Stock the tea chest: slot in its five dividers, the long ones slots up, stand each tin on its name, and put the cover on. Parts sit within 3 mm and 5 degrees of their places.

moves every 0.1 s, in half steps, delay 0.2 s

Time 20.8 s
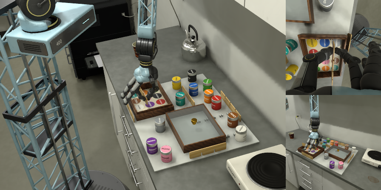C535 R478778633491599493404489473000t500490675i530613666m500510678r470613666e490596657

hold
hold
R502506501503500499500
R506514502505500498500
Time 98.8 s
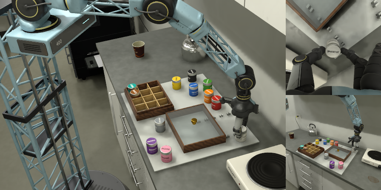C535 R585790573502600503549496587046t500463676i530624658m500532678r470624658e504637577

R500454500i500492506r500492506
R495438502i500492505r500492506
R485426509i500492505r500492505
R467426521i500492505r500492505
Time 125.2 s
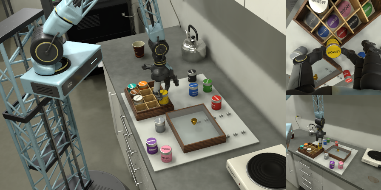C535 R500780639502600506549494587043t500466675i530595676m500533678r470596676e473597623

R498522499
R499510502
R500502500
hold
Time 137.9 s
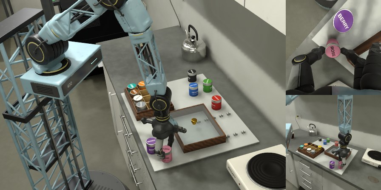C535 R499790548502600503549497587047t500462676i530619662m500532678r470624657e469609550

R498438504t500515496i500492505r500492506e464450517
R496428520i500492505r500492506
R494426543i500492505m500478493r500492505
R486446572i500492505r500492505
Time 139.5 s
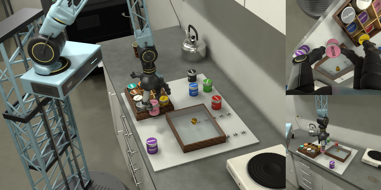C535 R487769610502600503549497587043t500464675i530597676m500531678r470599675e464587603

R477500610
R479500611
R479498609i500498500
R481500601
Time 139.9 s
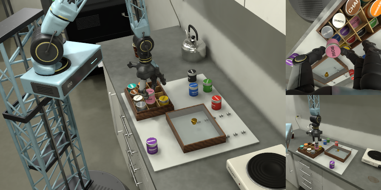C535 R483769634502600503549497587043t500465675i530596676m500531678r470596676e461587624

R481500590
R484500572
R490500553
R495502533
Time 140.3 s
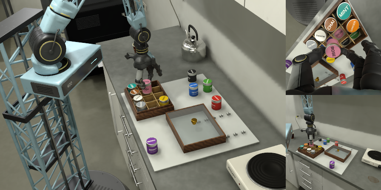C535 R480769654502600503549497587043t500465675i530594676m500531678r470596676e456587641

R495502517
R497500507
hold
hold
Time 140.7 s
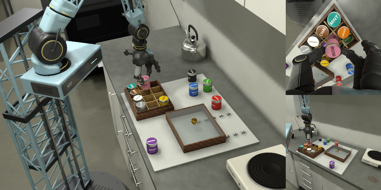C535 R478770664502600503549497587043t500465675i530594676m500531678r470596676e454588647

hold
hold
hold
hold
R500512500499500502500
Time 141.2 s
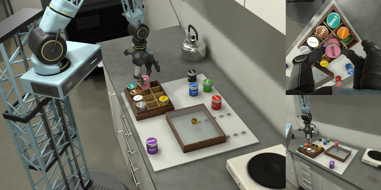C535 R477770665502600503549496587043t500465675i530594676m500531678r470596676e454588647

R498528499
R500546500499500502500
R500554500
R499552497
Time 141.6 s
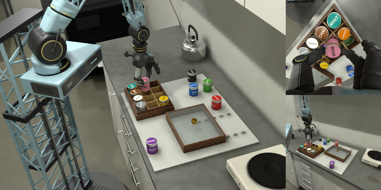C535 R477774665501600503549497587043t500465675i530594676m500531678r470596676e456591648

R499546497
R500534500
R500522500
R500510500
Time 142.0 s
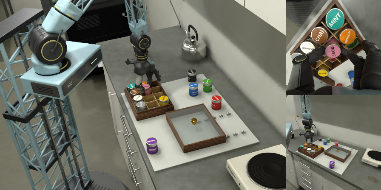C535 R477785664500600503549498587043t500465675i530594676m500531678r470596676e464600652

hold
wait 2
R498500499t500507498m500489497
R498502499t500499500m500499500
Rm500501500
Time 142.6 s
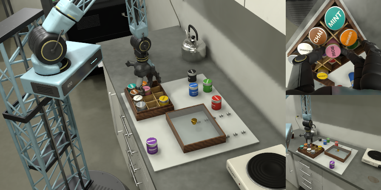C535 R477787665500600503549497587043t500465675i530594676m500531678r470596676e466603653

hold
Rt500499500m500501500
R500496500i500502499m500501500r500502499
R500488500t500495500i500506498m500506500r500505497
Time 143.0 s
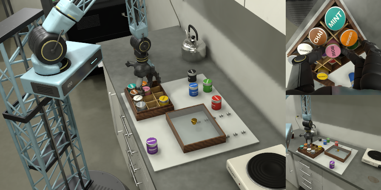C535 R477787664500600503549497587047t500463676i530594676m500533678r470596676e466603653

R501476498t500490500i500518491m500509500r500516491
R501464487i500520489m500509500r500517490
R502456470t500495500i500518488r500517489
R505466439i500514490r500513490
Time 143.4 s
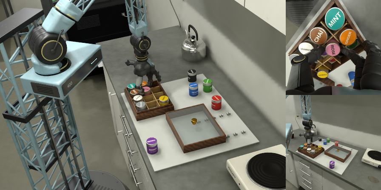C535 R477785665501600503549497587056t500459676i530601673m500538678r470602673e465601652

R506482411i500509492r500510492
R507494397i500506495r500507494
R507496392
R506498389
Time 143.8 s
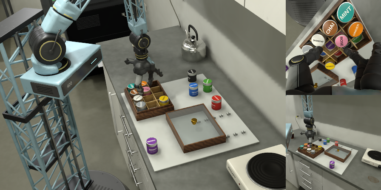C535 R478778655501600503549497587066t500454676i530620661m500544678r470619662e464594641

R506500389
R507502388500500500500
R508500390
R506500389
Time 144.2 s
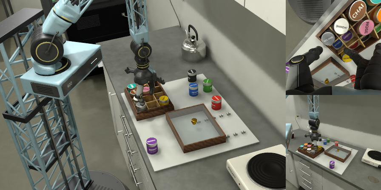C535 R479777632501600503548497587066t500454676i530624657m500544678r470624657e469593621

R506500389
R508500390
R509500388
R507500388
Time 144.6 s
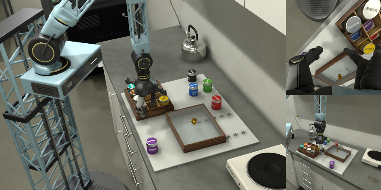C535 R481778605501600503548497588066t500454676i530624657m500544678r470624657e471593600

R508500390501502498500
R507502398
R506504409
R505506428
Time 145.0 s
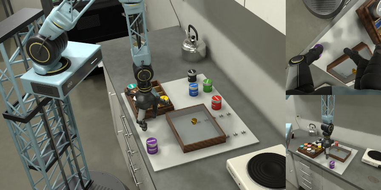C535 R482778581501600504549496587066t500454676i530624657m500544678r470624657e467594577

R503508447
R503508468
R502508486
R502506496
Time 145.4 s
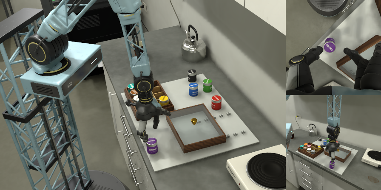C535 R483779565501600504549496587066t500454676i530624657m500544678r470624657e463596562

hold
hold
hold
hold
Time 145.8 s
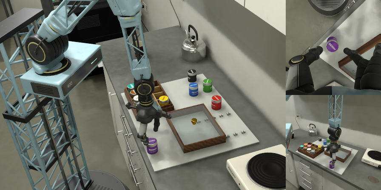C535 R483780563501600504549496587066t500454676i530624657m500544678r470624657e464597560

R501516498t500503500m500497500
R502534496498500499500t500505500m500495500
R502542496
R500536500t500505500m500495500
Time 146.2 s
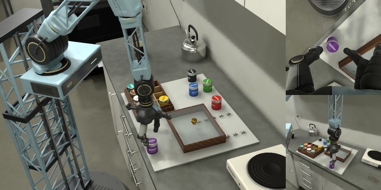C535 R483782563502600503549496587064t500455676i530624657m500543678r470624657e465598561

R498524499t500505500m500495500
R498514499t500505500m500495500
R500508500t500505500m500495500
Rt500505500m500495500
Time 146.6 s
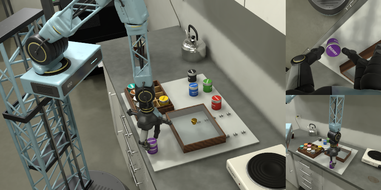C535 R483789562502600503549497587053t500460676i530624657m500537678r470624657e471605561

Rt500505500m500495500
Rt500502499m500497499
Rt500507498i500496504m500488497r500496504
Rt500512497i500493506m500480494r500493506
R500490500t500514496i500493506m500477493r500493506
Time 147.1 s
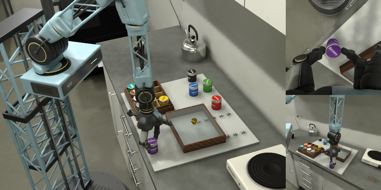C535 R483790562502600503549497587046t500464676i530624657m500533678r470624657e472606562

R500476500t500515496i500492506r500492506
R499456502i500492506r500492506
R498440504i500492506r500492506
R498428514i500492505r500492505
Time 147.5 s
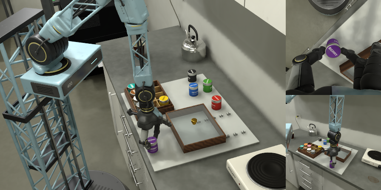C535 R483788562502600503549497587044t500465675i530617664m500532678r470617664e471604562

R499426532i500492505r500492505e446438529
R497444564e469452556
R498468591i500494503r500493504e494472574
R497488603e513486586
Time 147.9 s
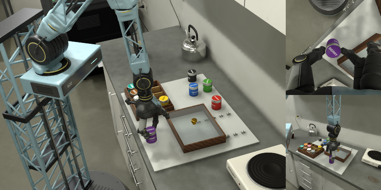C535 R483773566502600503549497587044t500465675i530607671m500532678r470607671e459591565

R498496606i500495502
R495500607i500495502r500497501
R496500605502498501500i500495502
R496500605i500496502r500498501
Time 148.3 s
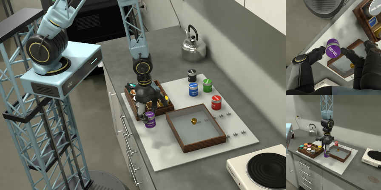C535 R483769587502600503549497587044t500465675i530600674m500532678r470600674e461586584

R494498604r500496501
R494498606500500500500
R495500607
R496500605
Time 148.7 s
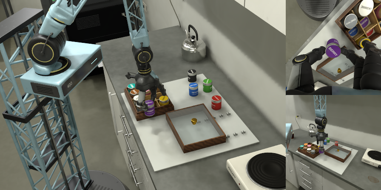C535 R482769609502600503548497587044t500465675i530595676m500532678r470597675e463586602

R497500603
R496500596
R497500588
R497500568
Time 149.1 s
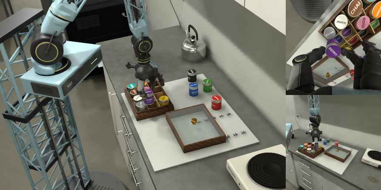C535 R482769632502600503549497587044t500465675i530595676m500532678r470594676e461586622

R498500551
R499500532
R499500517
R499500506
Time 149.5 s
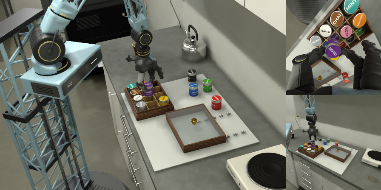C535 R481769648502600503549497587044t500465675i530595676m500532678r470594676e459587634

hold
hold
hold
hold
hold
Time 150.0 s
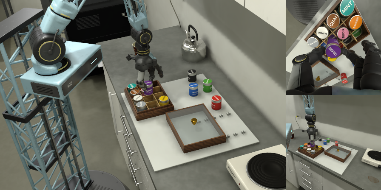C535 R481769650502600503548496587044t500465675i530595676m500532678r470594676e458587636

hold
R501514498499500502500
R502530496501500503500
R503546499501500503500
R501554498
R498554499
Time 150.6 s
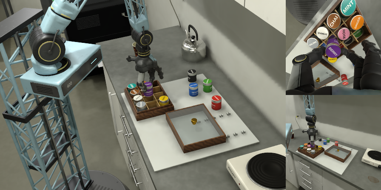C535 R481773650501600503548497587044t500465675i530595676m500532678r470594676e462590636

R498546499
R500534500
R500524500
hold
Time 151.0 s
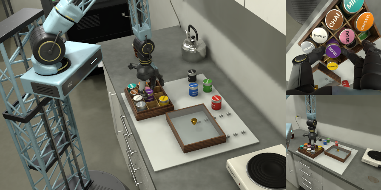C535 R481784650500600503548497587044t500465675i530595676m500532678r470594676e470600639

R498502499
hold
hold
R500502500t500511498m500483496
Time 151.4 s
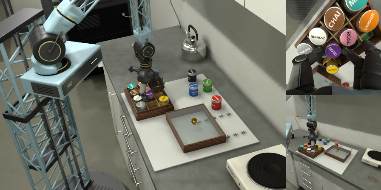C535 R482787650500600503548497587044t500465675i530595676m500532678r470594676e472603640

Rt500504499m500494499
Rt500499500m500501500
hold
Rt500499500
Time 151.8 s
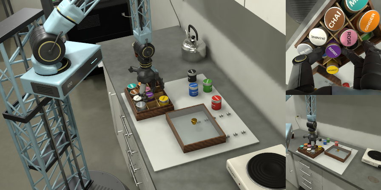C535 R481787650500600503548497587044t500464675i530595676m500532678r470594676e473603640

R500498500t500499500m500500499
R500488500t500497500i500502499m500503500r500502499
R501476498t500492500i500511494m500508500r500511495
R508464501t500490500i500519490m500511500r500516491
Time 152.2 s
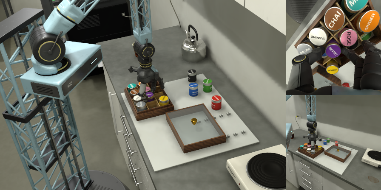C535 R482787650500600503548497587048t500463675i530595676m500534678r470594676e473603640

R523458508t500493500i500520488m500508500r500521488
R551466518i500516489m500504500r500519487
R577480524i500510491r500513490
R594492530i500510491r500507494
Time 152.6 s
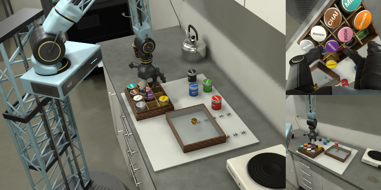C535 R484780651500600503548497587065t500455675i530613667m500543678r470610668e468597638

R598498531i500509492
R599500532i500507494r500503498
R600500530i500503497e521530511
R600500530499500497500i500504496e522532516
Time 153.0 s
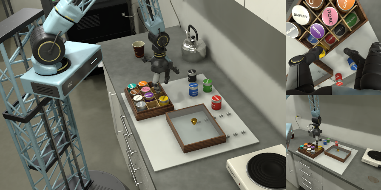C535 R502778657500600503548497587067t500454675i530620662m500544678r470623658e470599636

R599500534i500503497e524534510
R598500531i500503497e527536507
R598500529i500503497e527540507
R599500532i500503497
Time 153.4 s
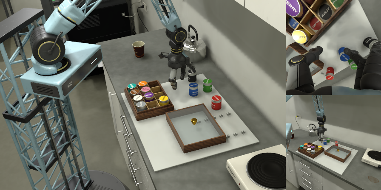C535 R524778663500600502548498588067t500454675i530621660m500544678r470625657e476606638

R597502533502502496500i500503497
R590502528
R581504524
R563506521i500503497
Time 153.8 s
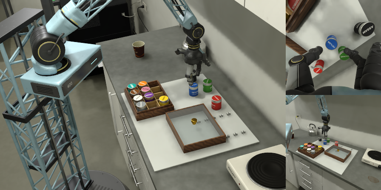C535 R545778670500600502549498587067t500454675i530620661m500544678r470625657e482616640

R546508515
R528510510i500506495
R514508504i500507494
R504506502i500508493
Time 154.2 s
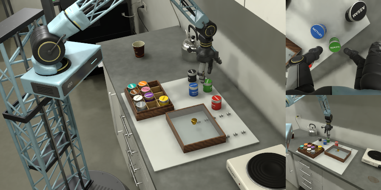C535 R560779674501600503549497587067t500454675i530618663m500544678r470625657e487625641

R500500500i500503497
hold
hold
hold
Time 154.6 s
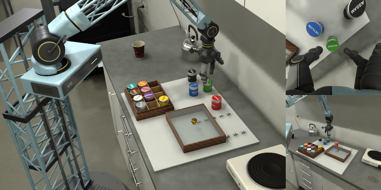C535 R561780675501600503549497587067t500454675i530625657m500544678r470625657e488627642

R498516499t500503500m500497500
R497532501500498500500t500505500m500495500
R497540501
R498534499t500505500m500495500
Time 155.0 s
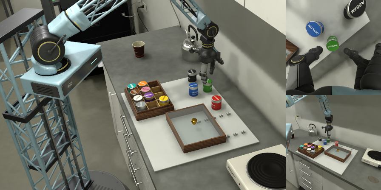C535 R561781675502600503549497587066t500454675i530625657m500544678r470625657e488627642

R498524499t500505500m500495500
R500512500m500495500
R500508500t500505500m500495500
Rt500504500m500495500
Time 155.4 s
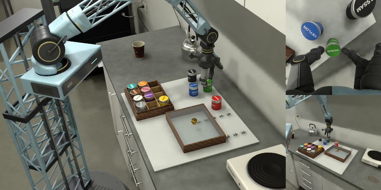C535 R561789675501600503548497587055t500459676i530625657m500538678r470625657e490632642

Rt500505500m500495500
Rt500500501m500499500
Rt500505499i500498502m500492498r500498501
R498498499t500510497i500493506m500483495r500495505
